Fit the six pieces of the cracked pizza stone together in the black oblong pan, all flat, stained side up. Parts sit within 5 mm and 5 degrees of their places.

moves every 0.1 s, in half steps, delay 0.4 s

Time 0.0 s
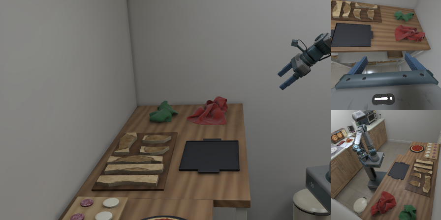C517 R613609673432567529519478596110e666545573

hold
R500496500
R500484500e500484500
R500468500e500466500
R500456500e500456500
R500448500e501456497
R500448500e501458497
R500456500e500458500
R500458500e500458500
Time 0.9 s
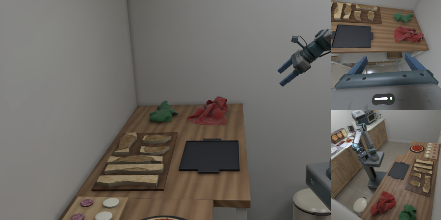C517 R613605673432567530519477596110e666541573

R500458500e500458500
R500458500e500458500
R500458500e500458500
R500460500e500458500
R500470500e499458503
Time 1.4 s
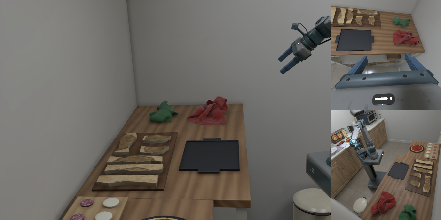C517 R613591673432567529519478596110e666530572

R500484500e498470505
hold
hold
hold
hold
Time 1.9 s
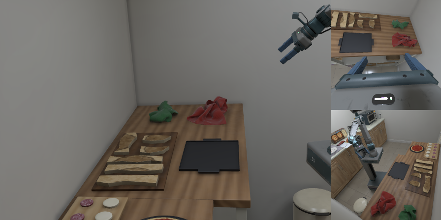C517 R613581673432567529519478596110e666519572

hold
B500500493
B500500478
B500500459
R501500502 B500500444
R503500501 B500500438
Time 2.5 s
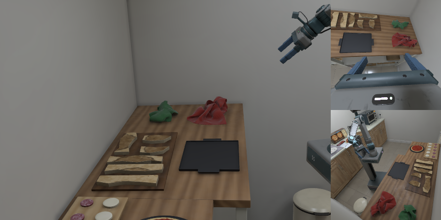C517 R613581673432567529519478596110e666517573

B500500439
B500500449
B500500465
B500500485
R497500500
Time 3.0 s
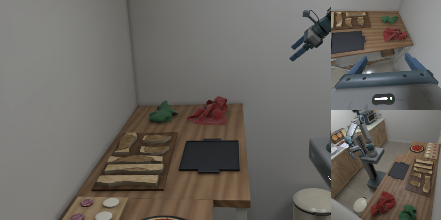C517 R629581681438567541535478591110e664517573

hold
hold
hold
hold
hold
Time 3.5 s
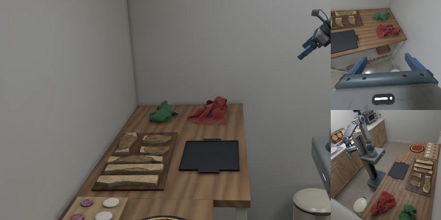C517 R638581684442567546543478587110e663517573

R478504491500498500486
R451508482498498501466
R426512471498498501500
R411516464497496502491
R404518462497496502500
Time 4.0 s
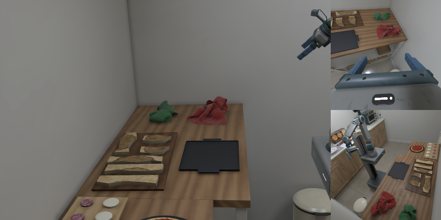C517 R638581684442567546543478588110e663517573

R398518461497494502500
R397518462497494502500
R397520462497496502500
R398522464498496504500
R397522462498494504500
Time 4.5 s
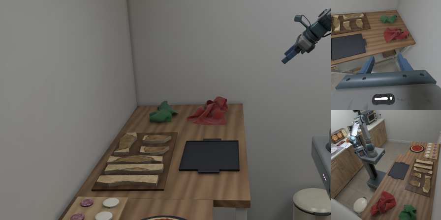C517 R615585676440568542540480589067e665518569

R398522461497494502500
R398526461497496502500
R402526459497496502500
R402528456497496502500
R402528456497494502500
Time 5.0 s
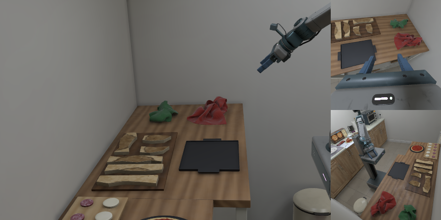C517 R588591665436567538536483592067e664518571

R402530456497494502500
R403532458498496504500
R406534458498496504500
R417532462498496501500
R426526468498496501500
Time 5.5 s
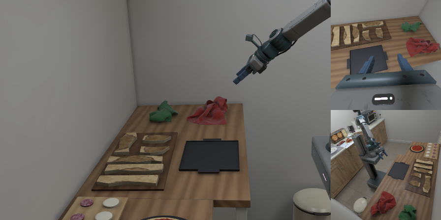C517 R564598655434567533534487593067e656516581

R433524470497496502500
R438524474e448508517
R443524478500498503500e445510504
R440524473500496503500
R427532470500496503500
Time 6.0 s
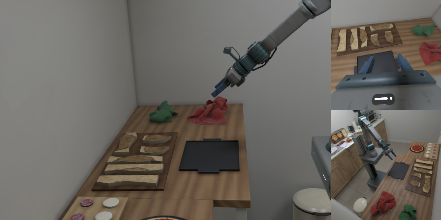C517 R538607644431567529530489595067e642516592

R416538468498496504500
R407542462497496502500
R407544462497496502500
R408546461497496502500
R408548461498496501500
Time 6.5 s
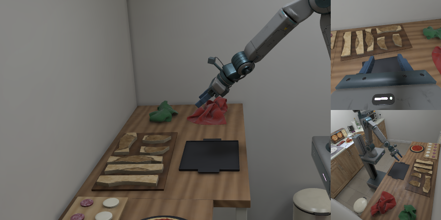C517 R521615637429566526527492596067e626520593

R408550461498496501500
R410550463497496502500
R410550463497496502500
R410552463497496502500
R410552463497494502500e430568487
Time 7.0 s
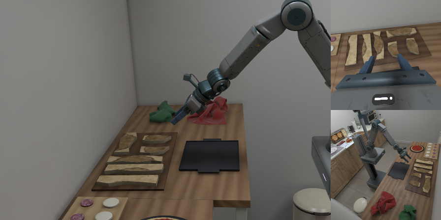C517 R498626627428566522524494597067e602530588

R411552464497494502500e435570494
R415552464497496502500e441572504
R422552469497498502500e447572510
R436546475497498502500
R455540484
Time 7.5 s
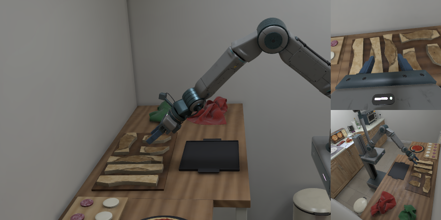C517 R471641616426565516519497598067e582546586

R477528492500498503500
R490516497
R497506500
R500502500
R501502502
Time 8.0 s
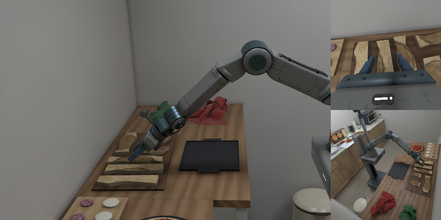C517 R455654609425565513518500598067e569564587

hold
hold
hold
hold
R495518496
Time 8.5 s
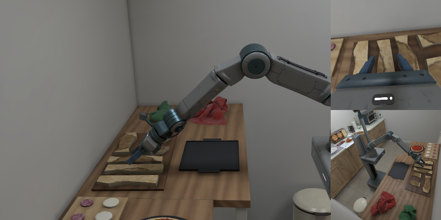C517 R454656609424564513517500599067e568566586

R491532492500498500500
R491534492
R495520496
R500516500
R500518500
R500518500
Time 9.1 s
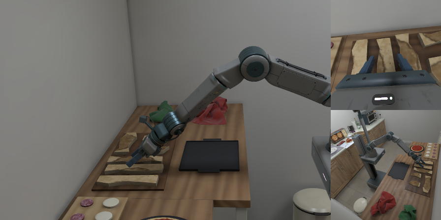C517 R453658609424564513517500599067e566569586

R500514500
R500508500
R500504500
hold
R500500500500500500460
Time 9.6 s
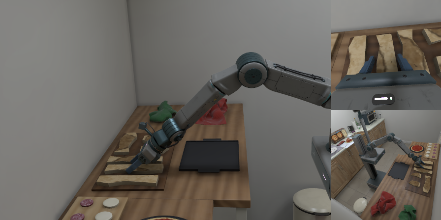C517 R452665608424564512516500599067e564573584

R500500500500500500460
R500500500500500500460
R500500500500500500490
R500500500500500500490
R500500500500500500490
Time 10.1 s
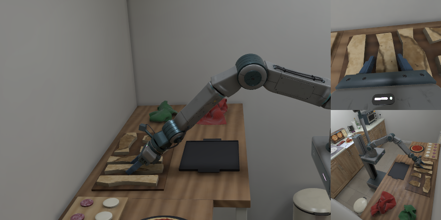C517 R452666608424564512516500599067e564574583

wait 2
R503486500
R508472504
R521458514
R542456526
R564464539499500498500
R582474549499502498500e534440512
R592480559
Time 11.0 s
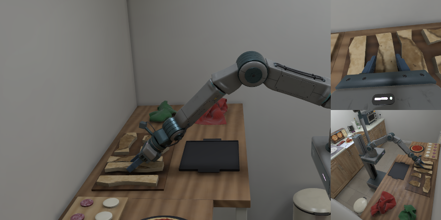C517 R453663608424564512516500599056e565572584

R596484561502502499500
R598490561500502497500
R597492560
R598496561
R598498561500502497500
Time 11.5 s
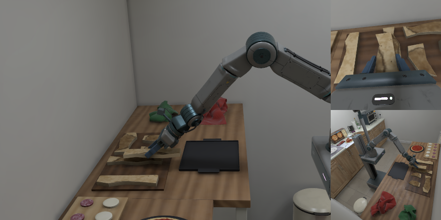C517 R473655620425565513517500599056e573557586

R597500560
R597502560499502498500
R597506560
R596508561
R592512556500502497500
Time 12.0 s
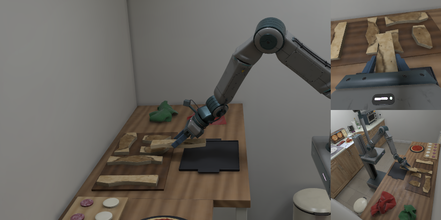C517 R499654636426566514518500598056e581547591

R585516554
R568520541
R547522530
R524518515
R511514504
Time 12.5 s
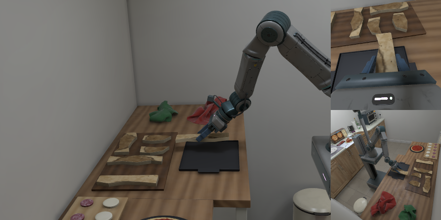C517 R524657652427567514519500598056e587543601

R503508500
hold
hold
hold
hold
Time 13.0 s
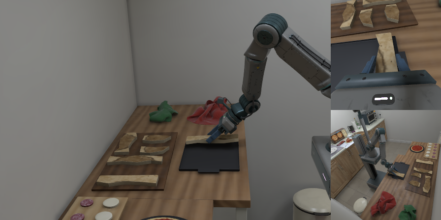C517 R533662657427567514519500598056e586546607

R500506500
R498514501
R498518501
R498514501
R498506501
R496502501
R496502501501500502500
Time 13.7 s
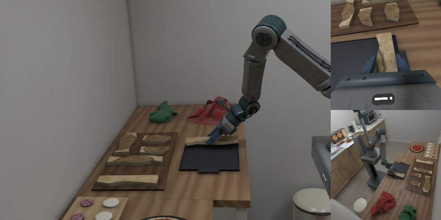C517 R532664657427567515519500598056e584547608

R500504500501500504500
R500504500502500506500
R501506502501500504500
hold
R502500499
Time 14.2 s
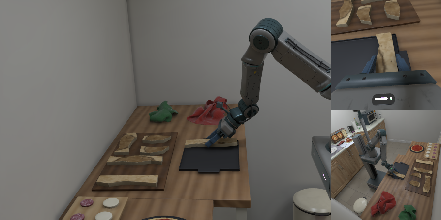C517 R531666658427567515519500598056e582550608

R500498497501500502500
hold
hold
hold
R501500502500500500510
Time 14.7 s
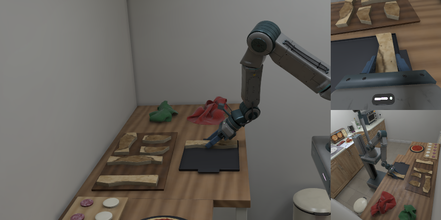C517 R531668658425564515519500598056e581552609

R501500502500500500505
hold
hold
R502498499504496499500
R500494497512490496500
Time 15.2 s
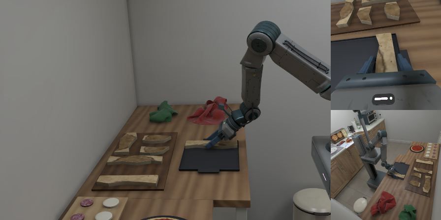C517 R531667658425564515519500598066e581552609

R502492499516486495503
R504492502515488496500
R504496509509492498500
R504498515
R503500518
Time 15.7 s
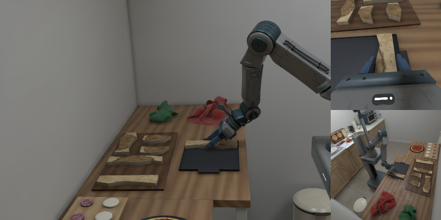C517 R532667658425564515515494599063e581552608

R504500515
R503500510
hold
R501500504
hold
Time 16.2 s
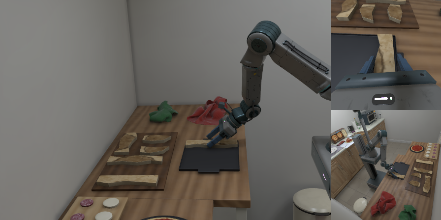C517 R532666660425564515510488599065e581552608

hold
hold
R500490497
R499480496500500500504
R494470495499504498500
R488466497499510496500
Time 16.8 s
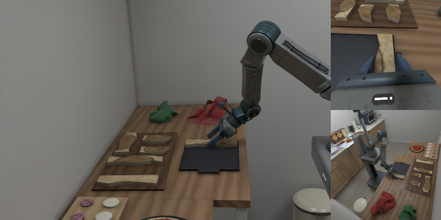C517 R533666661425564515510488599065e581552609

R478466501497518492500
R471472504494524489500
R468480507493530488500
R465488506492532486503
R463490508490534487500
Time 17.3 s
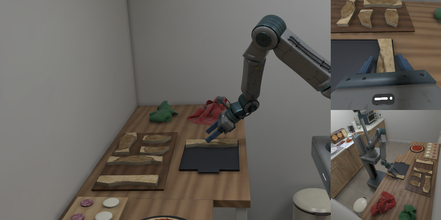C517 R531659661427566519515489598069e584547606

R463492508490534487500
R466494508490534487500
R465494506489534488500
R463494508487534490500
R463494508487534490500
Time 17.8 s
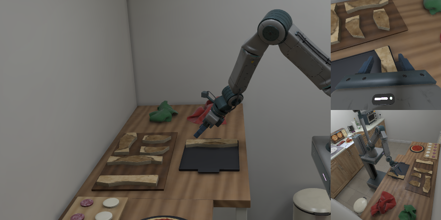C517 R522655663442575532541493591072e588542601

R465496506487534490500
R464498502486534491500
R466500501485534494500
R465502504485534494500
R464502502485534494500e476542528
